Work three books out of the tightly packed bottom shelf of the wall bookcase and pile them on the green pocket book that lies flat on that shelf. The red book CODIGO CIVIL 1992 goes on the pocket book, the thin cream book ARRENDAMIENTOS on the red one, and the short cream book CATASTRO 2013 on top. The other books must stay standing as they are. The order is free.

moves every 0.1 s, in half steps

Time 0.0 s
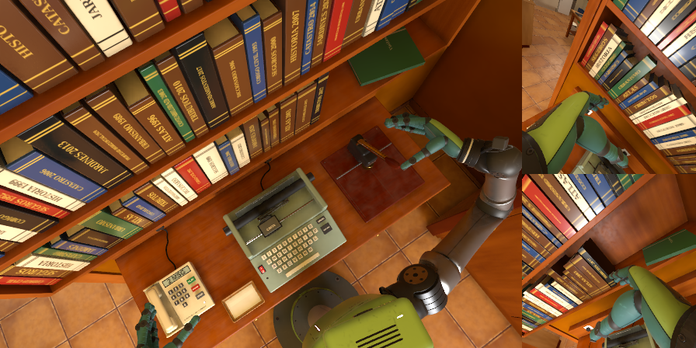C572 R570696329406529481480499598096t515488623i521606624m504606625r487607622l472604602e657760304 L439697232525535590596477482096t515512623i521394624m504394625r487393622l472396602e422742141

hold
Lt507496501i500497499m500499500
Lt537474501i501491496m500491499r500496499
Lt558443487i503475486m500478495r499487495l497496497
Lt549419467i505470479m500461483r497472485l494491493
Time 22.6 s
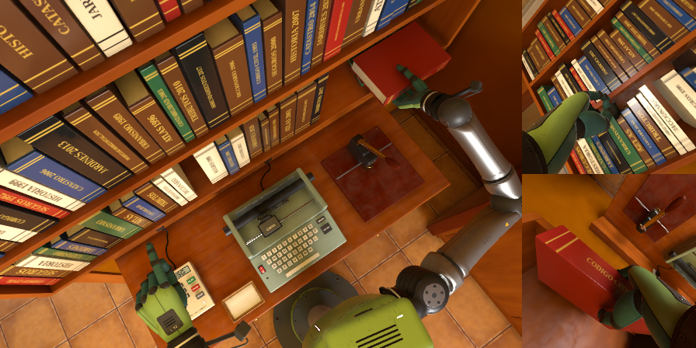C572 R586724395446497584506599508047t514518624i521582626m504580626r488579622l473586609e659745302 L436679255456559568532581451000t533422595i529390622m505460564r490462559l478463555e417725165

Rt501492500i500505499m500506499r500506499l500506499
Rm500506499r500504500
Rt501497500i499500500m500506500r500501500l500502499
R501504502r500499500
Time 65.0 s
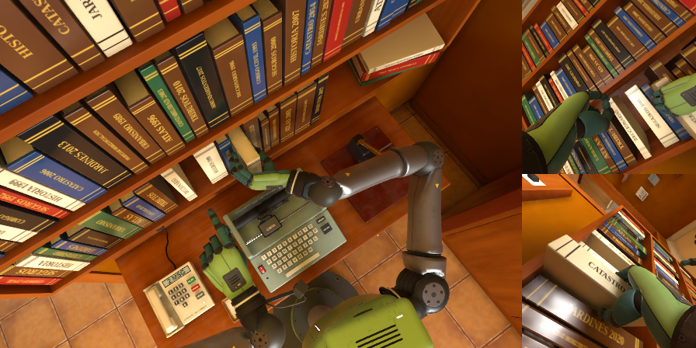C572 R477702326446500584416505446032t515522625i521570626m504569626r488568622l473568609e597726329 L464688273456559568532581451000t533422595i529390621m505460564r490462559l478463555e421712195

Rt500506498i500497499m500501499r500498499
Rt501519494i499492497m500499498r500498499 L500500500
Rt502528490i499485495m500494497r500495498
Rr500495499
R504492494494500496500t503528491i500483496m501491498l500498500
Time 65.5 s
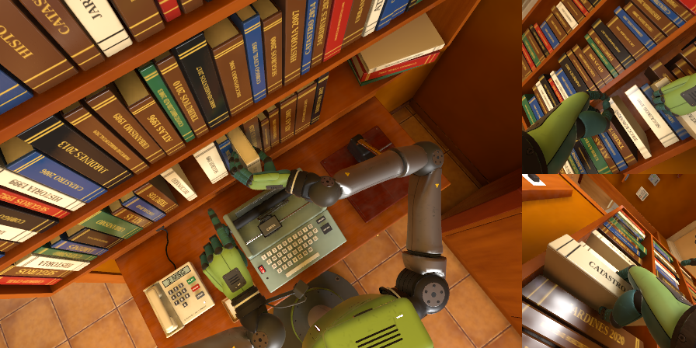C572 R476703326446500584416505446030t515525624i521570625m504570625r487569622l473569609e597726329 L464688273456559568532581451000t533422595i529390621m505460564r490462559l478463555e421712195

R511478485485502491500
R511466480478502488500
R509458485472502485500t500528490
R505462491471502482500
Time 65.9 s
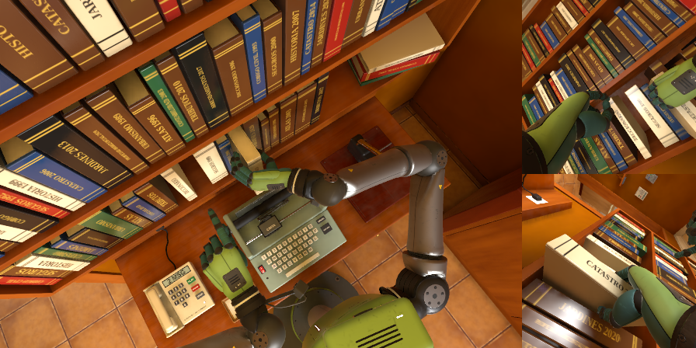C572 R478698323448518583416505446030t517524624i522570626m505569625r487568622l473568609e595718326 L464688273456559568532581451000t533422595i529390621m505460564r490462559l478463555e421712195

R504464494468502481500
R505468496468502481500
R504472494471504482500
R513480479474504485500
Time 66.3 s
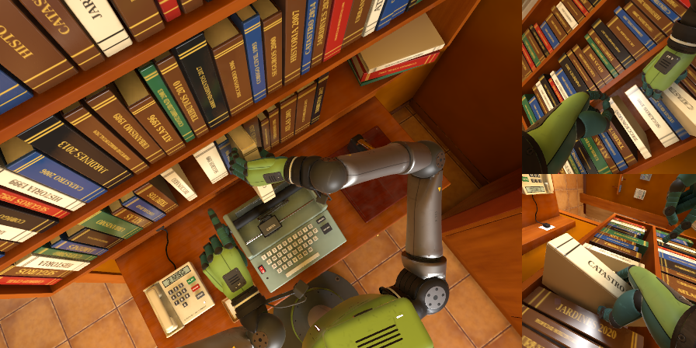C572 R479693322454545576416506446030t517525624i522570626m505569625r487568622l473568609e589710323 L464688273456559568532581451000t533422595i529390621m505460564r490462559l478463555e421712195

R532488450480502489500t499528490r501495498l500499500e505474487
R548492428486502493500e521474487
R555496417490502496500e527476487
R555500419493502494500e527478487
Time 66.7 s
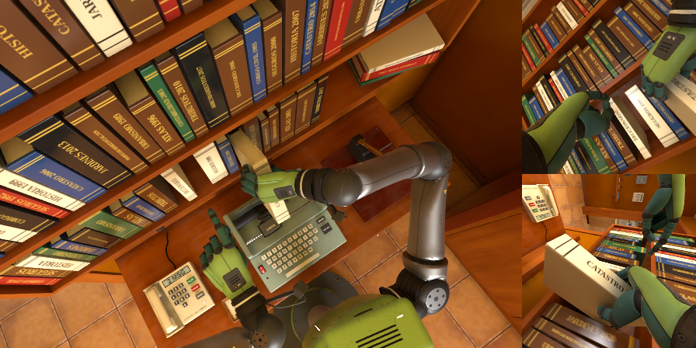C572 R488693308458557570416505446030t517524624i522570626m505569625r488568621l473567609e592705320 L464688273456559568532581451000t533422595i529390621m505460564r490462559l478463555e421712195

R558500426495502493500e527480487
R564498455502498488500t498528491r500497499l500499500e530486490
R567498494511494480500e534496495
R572500527517494473500e538502497
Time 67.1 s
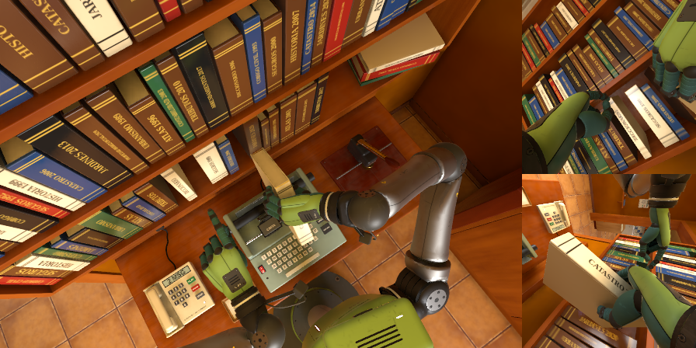C572 R502693298462559571418514444030t518525624i522570626m505569625r488568621l473567609e599702318 L464688273456559568532581451000t533422595i529390621m505460564r490462559l478463555e421712195

R574500539519492473500t496527491i498482495l500498500e539506499
R576498542520492470500e540508499
R576498544522492469500e540506497
R575500545523492471500e540508497
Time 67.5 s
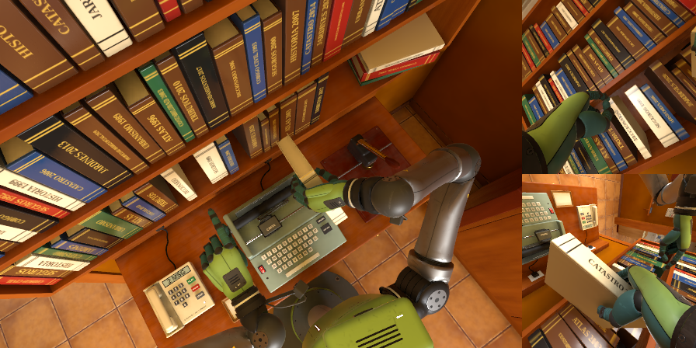C572 R519694308469555578427539444030t518525624i520571626m504569625r488568621l473566609e608704318 L464688273456559568532581451000t533422595i529390621m505460564r490462559l478463555e421712195

R575502547523492471500e540512499
R575504547523492471500t495527490l501500500e540514497
R571504547524492473500e540514497
R571504547525492472500e542516496
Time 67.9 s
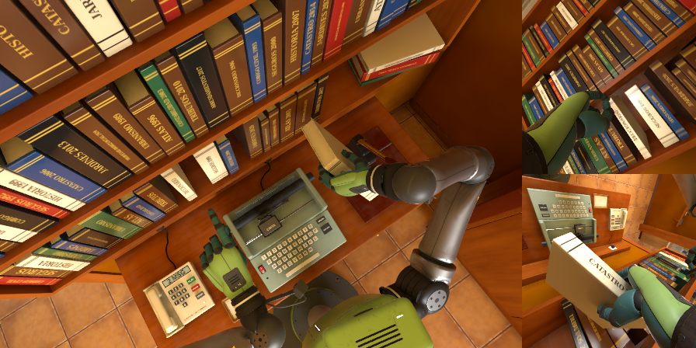C572 R535695319474546585441562448030t518525624i520571626m504569625r488568621l473566609e618708317 L464688273456559568532581451000t533422595i529390621m505460564r490462559l478463555e421712195

R574504548525492472500t494526490m500492497l499499500e551514488
R572506550525492472500e558514483
R572508550526492474500e563516479
R572508548526492474500t493525491i501480494l501500500e562520477
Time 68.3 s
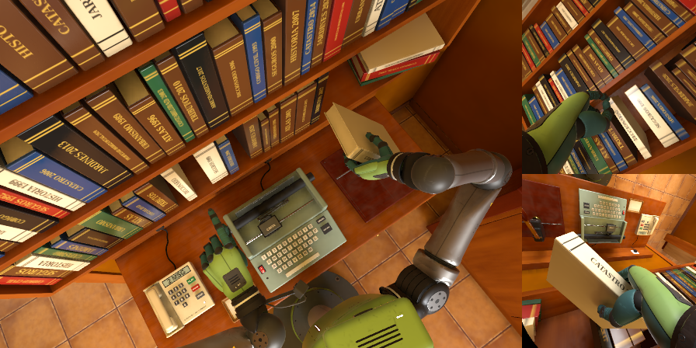C572 R552696330476534591459581459030t518526624i520572626m504570625r488568621l472565610e630712314 L464688273456559568532581451000t533422595i529390621m505460564r490462559l478463555e421712195

R574508548528492473500e555528482
R572510550528490473500e550538486
R571512553527490476500t492525491l501499499e549544487
R571512557527492476500e548548485
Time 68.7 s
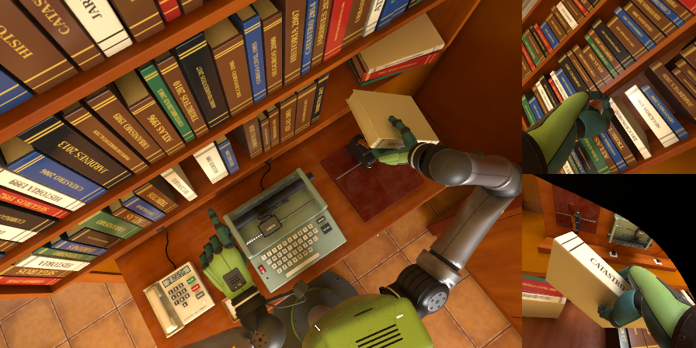C572 R568699342474520595478594474030t517526624i521572626m504570625r488568621l473566609e642720310 L464688273456559568532581451000t533422595i529390621m505460564r490462559l478463555e421712195

R572512559527492476500e547550483
R572514566527492476500e547554478
R572514570527492476500e546554475
R573514572525494477500
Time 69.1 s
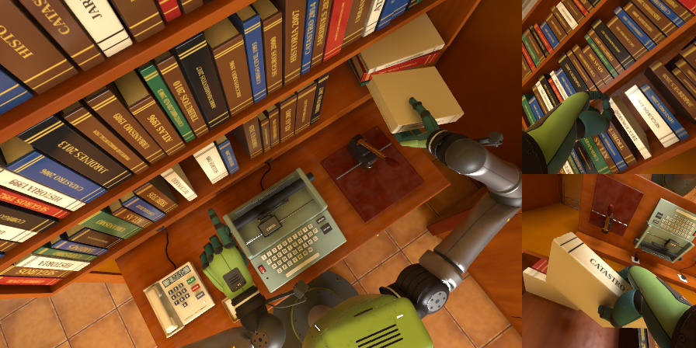C572 R584702357471507595496600492030t517526624i521572626m504570625r488568621l473566609e653732306 L464688273456559568532581451000t533422595i529390621m505460564r490462559l478463555e421712195

R573514572525494477500
R553510556520494481500t492525491
R526502526
R502496504506500498500
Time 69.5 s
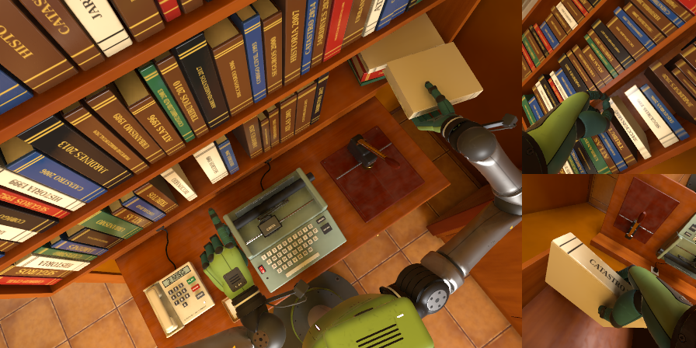C572 R595704368467499595508600504030t516526624i521571626m504570625r488568621l473566609e659740301 L464688273456559568532581451000t533422595i529390621m505460564r490462559l478463555e421712195

hold
hold
hold
R499496498504498498500 L499500498
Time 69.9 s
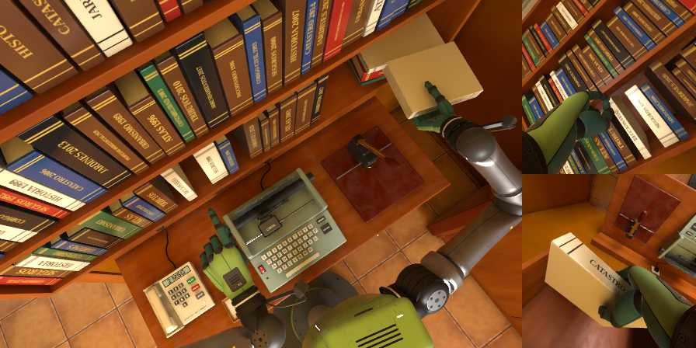C572 R595704368468498595508600505030t516526624i521571626m504570625r488568621l473566609e659740301 L464688273456559568532581451000t533422595i529390621m505460564r490462559l478463555e421712195

R498494496
R498494496
hold
R499496498
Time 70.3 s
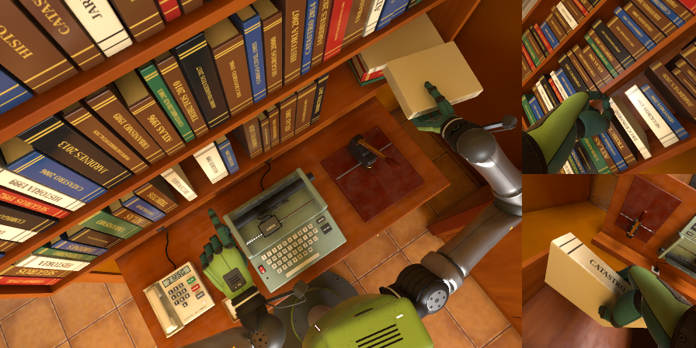C572 R595704368467497594508600505030t516526624i521571626m504570625r488568621l473567609e659740301 L464688273456559568532581451000t533422595i529390621m505460564r490462559l478463555e421712195

hold
R499496503
R490500528501500497500
R478502557
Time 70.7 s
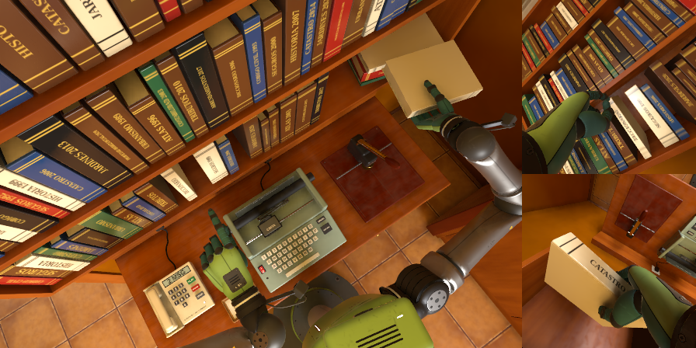C572 R594704370467498594508600505030t516526624i521571625m504570625r488568621l473567609e658740302 L464688273456559568532581451000t533422595i529390621m505460564r490462559l478463555e421712195

R471504572
R473502572502500499500
R475504566
R476506562t492526491l501499500e475482519
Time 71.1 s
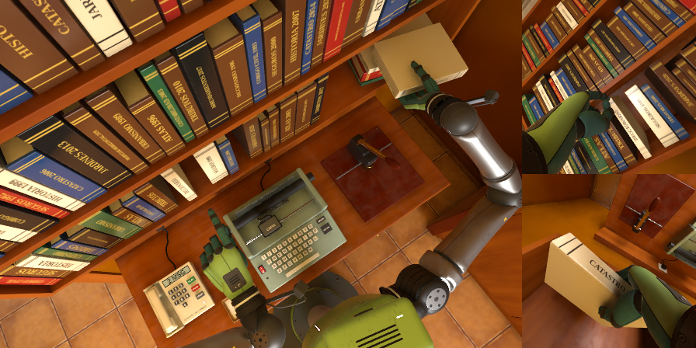C572 R588706386467498594508600504030t516525624i521571625m504570625r487568621l473567609e652736307 L464688273456559568532581451000t533422595i529390621m505460564r490462559l478463555e421712195

R482508551
R487508536502500499500
R491512521
R496512510
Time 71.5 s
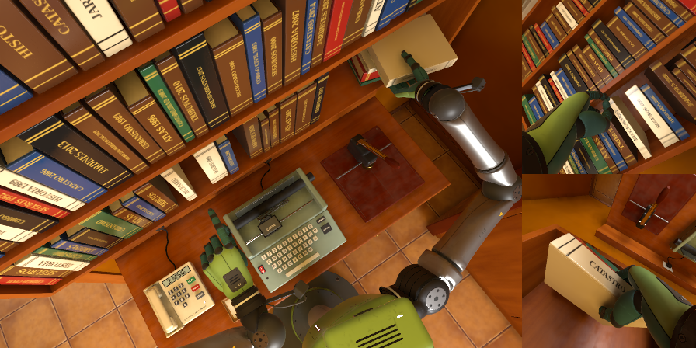C572 R585709395467499594508600504030t515525624i521571625m504570625r487569621l473567609e649734310 L464688273456559568532581451000t533422595i529390621m505460564r490462559l478463555e421712195

R501506502
hold
hold
R499500498
R500498500
Rt495527490i499482495r501497500l500499500
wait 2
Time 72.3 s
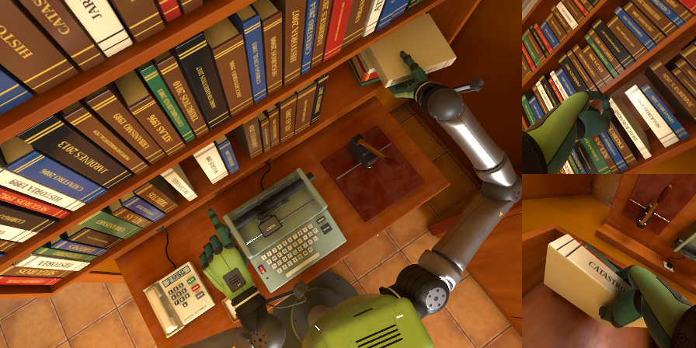C572 R585709395467499594508600504030t514525624i521571625m504570625r488569622l473567609e650735310 L464688273456559568532581451000t533422595i529390621m505460564r490462559l478463555e421712195

R499500498500500500500t497523493i500485496m500493498
Rt498510498i500493499m500497500r500498500
R500500500t500499500i500501500m500501500r500501500l500501500
hold
Rt499499500i500502500m500502500r500502500l500502500
R500500500t499498500i500502500m500502500r500503500l500503500
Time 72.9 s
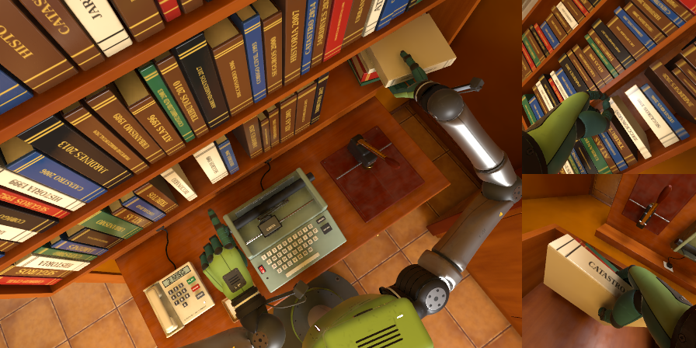C572 R585709395467499594508600504035t514523625i521573625m504572625r488570622l473569609e649735310 L464688273456559568532581451000t533422595i529390621m505460564r490462559l478463555e421712195

Rt500495500i500504500m500504500r500505500l500505500
Rt500492500i500507500m500507500r500508500l500510500
Rt501494500i500505500m500505500l500509500
Ri500501500
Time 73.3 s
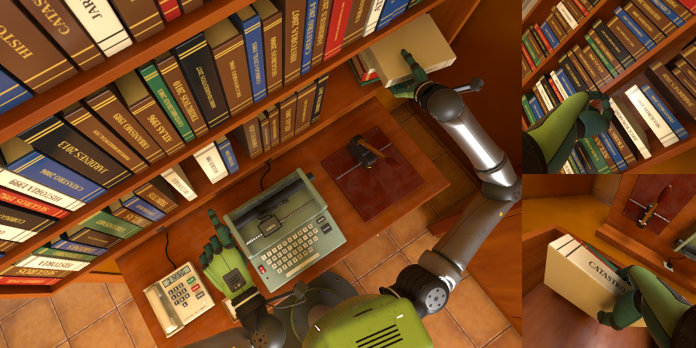C572 R585709395467498594508600504048t514516625i521579626m504578625r488578622l473578609e649735310 L464688273456559568532581451000t533422595i529390621m505460564r490462559l478463555e421712195

Ri500499500l500503500
R507502480
R514506455
R521504440
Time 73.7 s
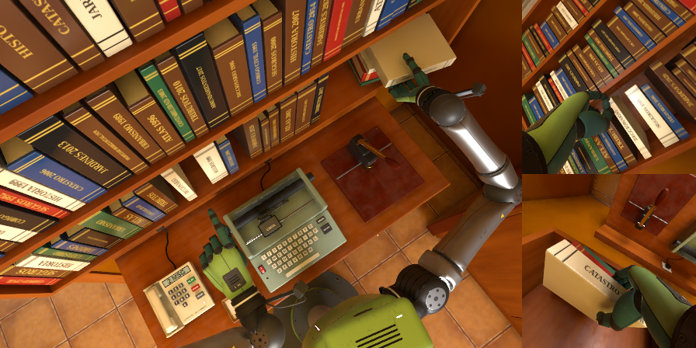C572 R586710390467498594508600505048t515515625i521578626m503578625r488579622l473581609e652737308 L464688273456559568532581451000t533422595i529390621m505460564r490462559l478463555e421712195

R524502436
R526492448498500501500
R531482466495500504500
R537468489495500509500
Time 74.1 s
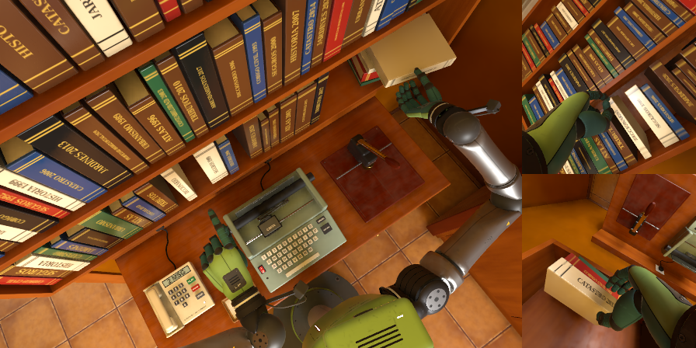C572 R592708379467499594507600503048t515515625i521578626m503578625r488579622l473581609e657740304 L464688273456559568532581451000t533422595i529390621m505460564r490462559l478463555e421712195

R541458509494500511500
R526466526495500509500
R505480539498500505500
R490492545
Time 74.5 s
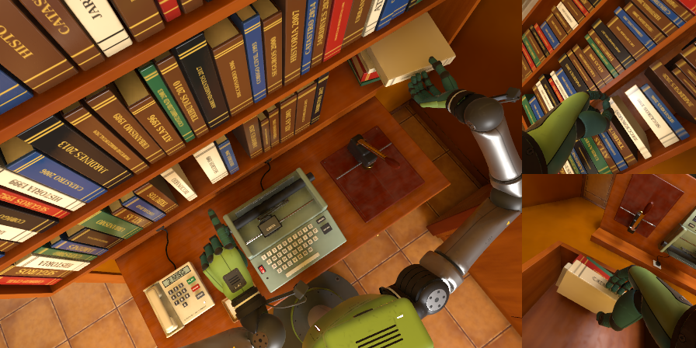C572 R597701384467501594500600499049t515515625i521578626m504579625r488579622l473581609e655737305 L464688273456559568532581451000t533422595i529390621m505460564r490462559l478463555e421712195

R486498549
R483500548m501499500
R482500546e482482514
R485500538r499500499
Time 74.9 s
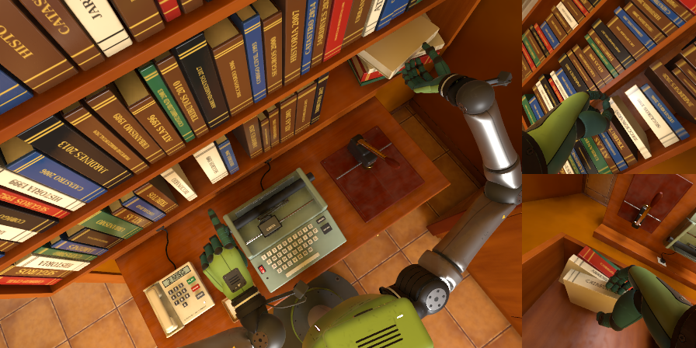C572 R594701394467501594500600499048t515515625i521578626m504578625r488579622l473581609e650734309 L464688273456559568532581451000t533422595i529390621m505460564r490462559l478463555e421712195

R490500528
R493502516m499500500
hold
Rr500500501
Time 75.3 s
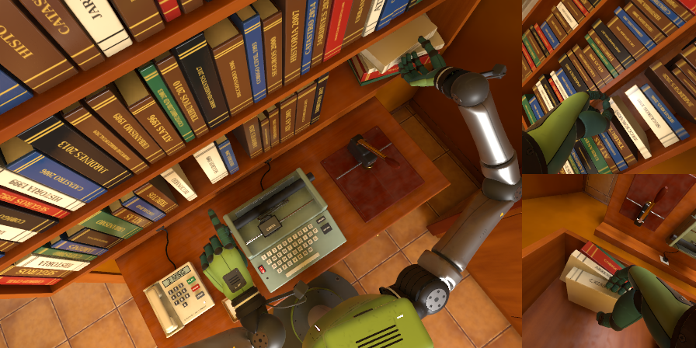C572 R592701398467500594500600500048t515515625i521578626m504578625r487578621l473581609e649733310 L464688273456559568532581451000t533422595i529390621m505460564r490462559l478463555e421712195

R501500502
R502500499t500499500i500502500m500502500r500502501l500501500
R508498477t500493500i500507500m500507500r500509501l500507500
R516494450t500489500i500511500m500511500r500514500l500508500
R524490432r500509500
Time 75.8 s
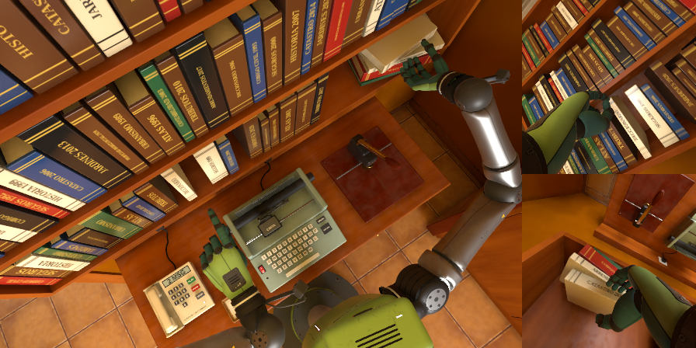C572 R594701393467500594500600500061t515509625i521585626m504585625r487587622l473588609e651734308 L464688273456559568532581451000t533422595i529390621m505460564r490462559l478463555e421712195

R525490429l500502499
R523492430l500502499
R523492430r500499500
R524492432
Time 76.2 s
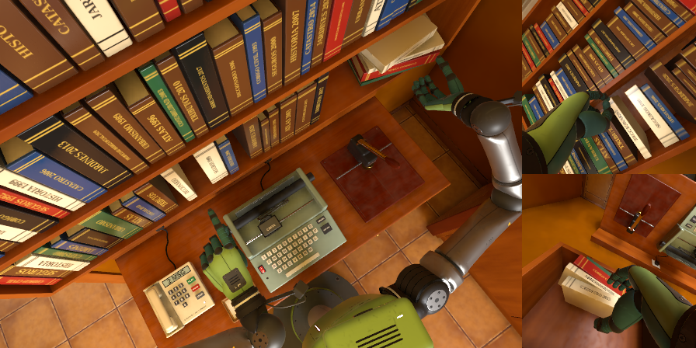C572 R600699377467500594500600500070t515504625i521589626m504589625r487590622l473588610e657738303 L464688273456559568532581451000t533422595i529390621m505460564r490462559l478463555e421712195

R523492434
R516494455
hold
hold
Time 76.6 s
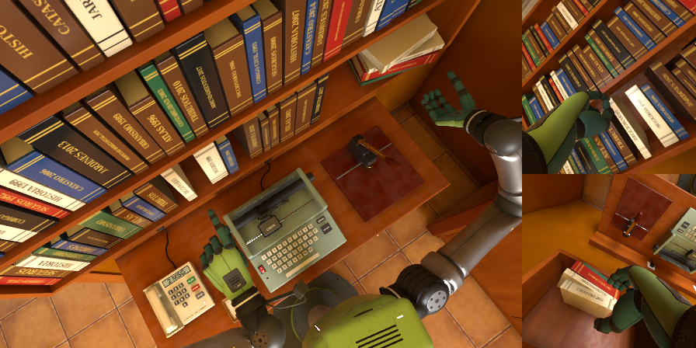C572 R603697367467500594500600500070t515504625i521589626m504589625r487590622l473588610e659740301 L464688273456559568532581451000t533422595i529390621m505460564r490462559l478463555e421712195

hold
hold
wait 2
R503502501
hold
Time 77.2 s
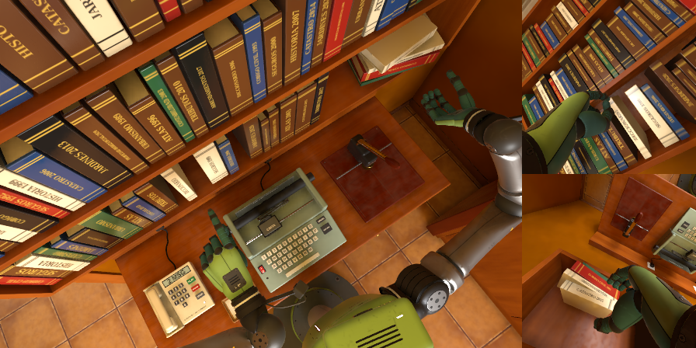C572 R603698368467500594500600500070t515504625i521589626m504589625r487590622l473588610e659740301 L464688273456559568532581451000t533422595i529390621m505460564r490462559l478463555e421712195

hold
hold
hold
hold
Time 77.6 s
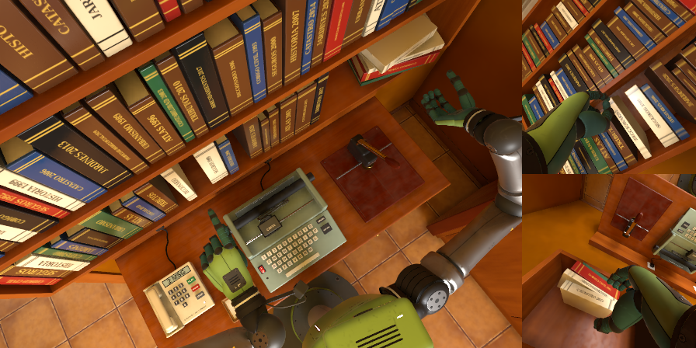C572 R603698368467500594500600500070t515504625i521589626m504589625r487590622l473588610e659740301 L464688273456559568532581451000t533422595i529390621m505460564r490462559l478463555e421712195

hold
hold
hold
hold
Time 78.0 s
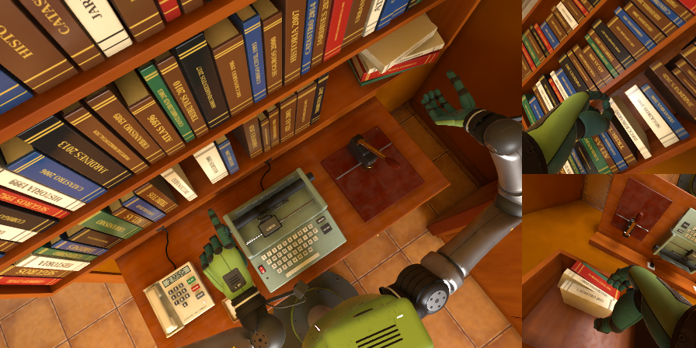C572 R603698368467500594500600500070t515504625i521589626m504589625r487590622l473588610e659740301 L464688273456559568532581451000t533422595i529390621m505460564r490462559l478463555e421712195

done
